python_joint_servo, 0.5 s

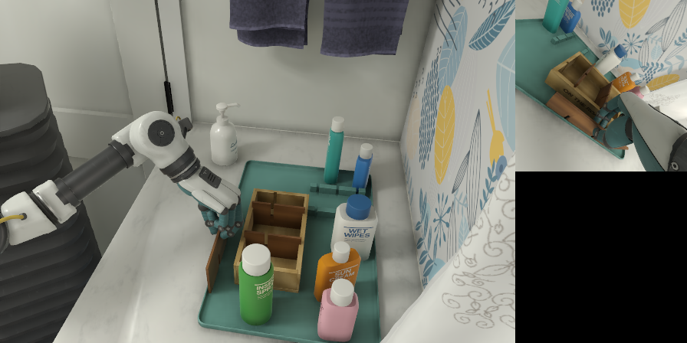R joints -8 39 118 6 -86 48, 380 -442 75, -8 -11 -99, 82 -58 0, 5, tips 15 36 124, 24 56 126, 6 56 126, -10 40 66, -22 39 59. Torso joints 455. Base. Camera 188 -989 674, 35 70 -62, 90 -44 1
arm.servo_j([-0.144, 0.683, 2.064, 0.112, -1.496, 0.833])
arm.gripper.move(0.005)
arm.move_thumb(0.015, 0.036, 0.124)
arm.move_index(0.024, 0.056, 0.126)
arm.move_middle(0.006, 0.056, 0.126)
arm.move_ring(-0.010, 0.040, 0.066)
arm.move_little(-0.022, 0.039, 0.059)
torso.move(0.455)
base.move(0.000, 0.000, 0.000)

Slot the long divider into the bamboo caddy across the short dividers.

arm.servo_j([-0.148, 0.675, 2.055, 0.103, -1.483, 0.830])
arm.gripper.move(0.000)
arm.move_thumb(0.017, 0.053, 0.118)
arm.move_index(0.022, 0.047, 0.123)
arm.move_middle(0.006, 0.046, 0.121)
arm.move_ring(-0.010, 0.040, 0.063)
arm.move_little(-0.021, 0.039, 0.057)
